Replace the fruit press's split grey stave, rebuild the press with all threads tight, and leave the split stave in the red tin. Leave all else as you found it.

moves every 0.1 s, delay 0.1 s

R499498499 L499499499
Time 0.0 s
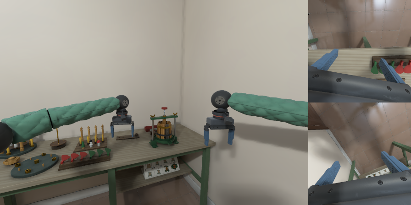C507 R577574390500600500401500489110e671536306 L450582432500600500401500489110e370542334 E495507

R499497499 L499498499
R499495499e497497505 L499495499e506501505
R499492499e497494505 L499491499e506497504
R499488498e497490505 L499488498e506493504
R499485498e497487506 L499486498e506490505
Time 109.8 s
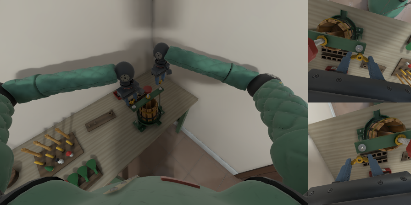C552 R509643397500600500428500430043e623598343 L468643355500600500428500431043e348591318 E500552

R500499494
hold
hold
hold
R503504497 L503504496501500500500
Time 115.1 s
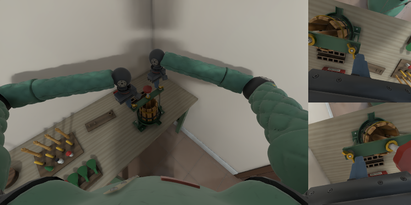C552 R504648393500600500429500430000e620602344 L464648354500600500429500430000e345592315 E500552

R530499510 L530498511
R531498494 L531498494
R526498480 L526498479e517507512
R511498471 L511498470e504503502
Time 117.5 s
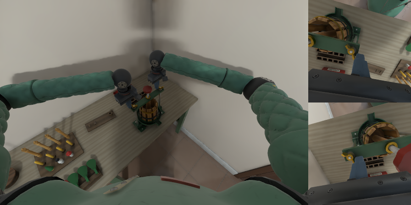C552 R504649393500600500429500430000e620602344 L464649353500600500428500430000e345593315 E500552

R522498514 L522498515
R523498505 L522498505
R519498498 L519498497
R513498493 L514498493
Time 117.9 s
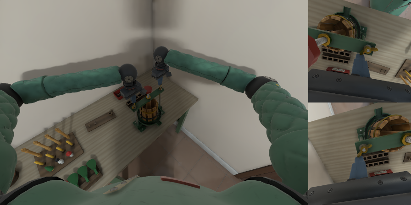C552 R510649400500600499429500430000e623601341 L470649360500600500429500430000e351594320 E500552

R509498492 L509499492
R507498493 L508499493
R507498493 L508499492
hold
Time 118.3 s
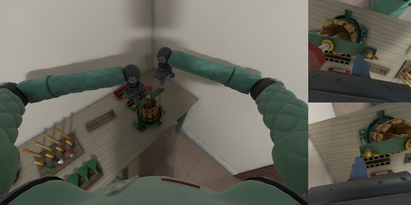C552 R514649398499600500428500430000e627601339 L474649359499600501429500430000e355595322 E500552

Re497498503
R506498494
R506498494499500499500
hold
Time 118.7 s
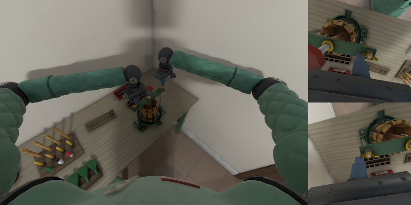C552 R515649397499600501428500430000e629600338 L475649358498600501428500430000e356595322 E500552

R505498496 L506499494
R501498499 L502499497e497500498
R497496501 L498497500e494496497
R497483501 L497485501
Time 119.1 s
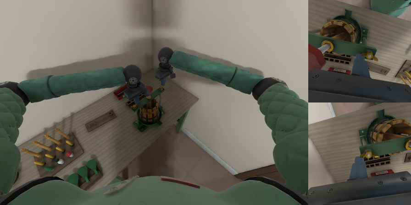C552 R515649397499600501428500431000e629600338 L474649358498600501428500430000e356595322 E500552

R499468499499499499530 L498470498499500499524
R507460490 L497464485
R516462481499500500540 L495466473499500499540
R525466476500500500540 L494468465499500500540
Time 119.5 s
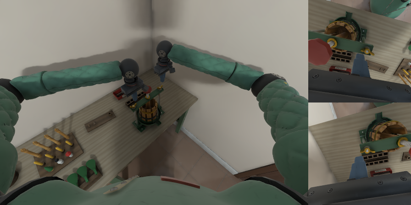C552 R514638397500600500429500430008e627596341 L472639357499600501428500430003e351590322 E500552

R530470475500500500540 L497470463500500500540
R536478476499500500537e530487483 L505475461500500500539e500492503
R541482477499500500531 L512479459500500500536
R536487480 L513484465
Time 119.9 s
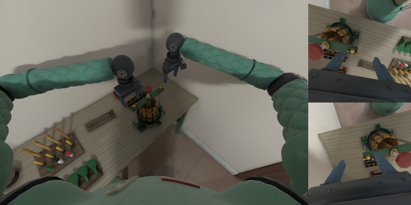C552 R526626388500600500429500430085e640590335 L471627342500600501428501430083e349586321 E500552

R527491485 L510489473
R515494491 L505493485
L501497495
hold
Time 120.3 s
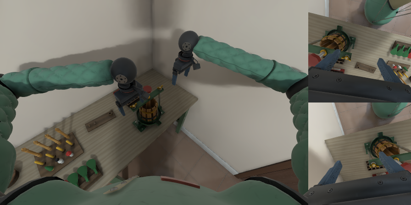C552 R537622382499600500429499430100e649587328 L475622332500600501428500431100e351586325 E500552

hold
hold
hold
hold
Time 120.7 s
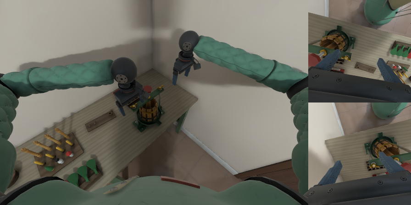C552 R538622382500600500429499430100e650587328 L475622331500600500428500430100e352586325 E500552

R499499498 L500499498
L500499498
hold
hold
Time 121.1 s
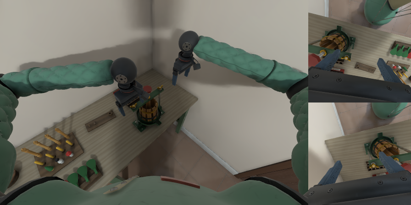C552 R537622382500600500429499430100e650587328 L475622331500600500428500430100e351586325 E500552

hold
hold
hold
hold
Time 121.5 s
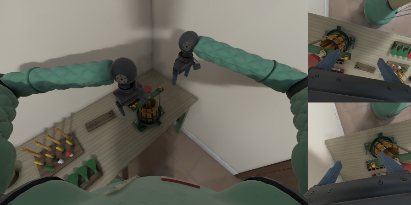C552 R537622382500600500429500430100e650587328 L475622331500600500428500430100e352586325 E500552

hold
hold
hold
hold
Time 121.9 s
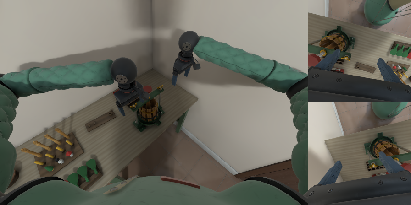C552 R537622382500600500429500430100e650587328 L475622331500600500428500430100e352586325 E500552

done
